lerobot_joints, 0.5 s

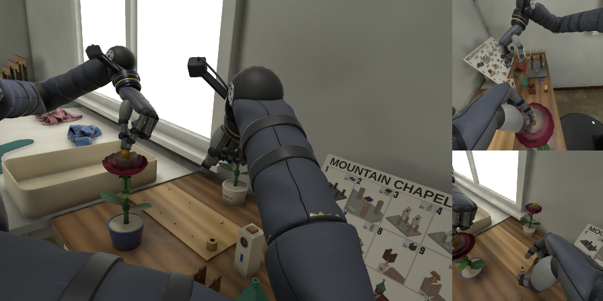R joints 76 38 -58 113 -95 71 -135, 470 -13 277, -26 37 -89, 82 58 0, 18, tips 15 23 124, 15 70 126, 6 44 74, -10 40 66, -21 39 59. L joints 55 66 -34 127 114 -77 13, 352 164 267, -36 -27 -89, -59 81 0, 0, tips 15 -40 124, 17 -51 126, 7 -43 70, -10 -41 62, -21 -40 56. Torso joints 622. Camera 200 -467 503, 52 78 -35, 85 -52 11
{"right_j1.pos": 76.3, "right_j2.pos": 38.0, "right_j3.pos": -57.7, "right_j4.pos": 112.7, "right_j5.pos": -95.0, "right_j6.pos": 71.5, "right_j7.pos": -134.8, "right_grip.pos": 19, "right_thumb_x.pos": 14.9, "right_thumb_y.pos": 23.4, "right_thumb_z.pos": 124.2, "right_index_x.pos": 15.5, "right_index_y.pos": 70.2, "right_index_z.pos": 125.6, "right_middle_x.pos": 6.1, "right_middle_y.pos": 43.5, "right_middle_z.pos": 74.2, "right_ring_x.pos": -9.8, "right_ring_y.pos": 40.0, "right_ring_z.pos": 65.7, "right_little_x.pos": -20.9, "right_little_y.pos": 39.1, "right_little_z.pos": 59.1, "left_j1.pos": 55.4, "left_j2.pos": 66.5, "left_j3.pos": -34.4, "left_j4.pos": 127.0, "left_j5.pos": 114.4, "left_j6.pos": -76.8, "left_j7.pos": 12.6, "left_grip.pos": 0, "left_thumb_x.pos": 15.1, "left_thumb_y.pos": -40.3, "left_thumb_z.pos": 124.4, "left_index_x.pos": 16.9, "left_index_y.pos": -51.5, "left_index_z.pos": 125.7, "left_middle_x.pos": 6.5, "left_middle_y.pos": -43.5, "left_middle_z.pos": 69.5, "left_ring_x.pos": -9.6, "left_ring_y.pos": -40.6, "left_ring_z.pos": 61.8, "left_little_x.pos": -21.1, "left_little_y.pos": -39.5, "left_little_z.pos": 55.8, "t1.pos": 622.1}

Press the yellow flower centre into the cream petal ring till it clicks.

{"right_j1.pos": 76.3, "right_j2.pos": 37.9, "right_j3.pos": -57.8, "right_j4.pos": 112.4, "right_j5.pos": -94.9, "right_j6.pos": 71.5, "right_j7.pos": -135.1, "right_grip.pos": 19, "right_thumb_x.pos": 15.0, "right_thumb_y.pos": 23.2, "right_thumb_z.pos": 124.2, "right_index_x.pos": 15.4, "right_index_y.pos": 70.2, "right_index_z.pos": 125.5, "right_middle_x.pos": 6.2, "right_middle_y.pos": 43.8, "right_middle_z.pos": 73.6, "right_ring_x.pos": -9.8, "right_ring_y.pos": 39.9, "right_ring_z.pos": 65.8, "right_little_x.pos": -21.4, "right_little_y.pos": 39.2, "right_little_z.pos": 58.4, "left_j1.pos": 53.5, "left_j2.pos": 66.8, "left_j3.pos": -35.0, "left_j4.pos": 127.5, "left_j5.pos": 113.2, "left_j6.pos": -75.4, "left_j7.pos": 11.5, "left_grip.pos": 0, "left_thumb_x.pos": 15.5, "left_thumb_y.pos": -48.5, "left_thumb_z.pos": 121.1, "left_index_x.pos": 18.0, "left_index_y.pos": -42.6, "left_index_z.pos": 122.1, "left_middle_x.pos": 6.5, "left_middle_y.pos": -43.4, "left_middle_z.pos": 68.5, "left_ring_x.pos": -9.7, "left_ring_y.pos": -40.6, "left_ring_z.pos": 61.7, "left_little_x.pos": -21.0, "left_little_y.pos": -39.8, "left_little_z.pos": 55.3, "t1.pos": 621.9}
